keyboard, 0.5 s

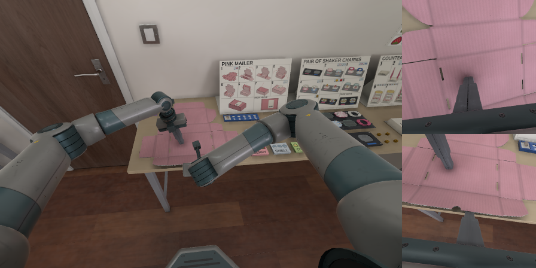R -7 638 377, -5 83 56, 100 0 8, 0. L -102 643 526, 21 98 3, 97 -21 8, 0. Base. Head -5 48. Camera 658, 0 74 67, 100 0 0

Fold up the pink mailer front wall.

R> a1 r3 w2 L> z5
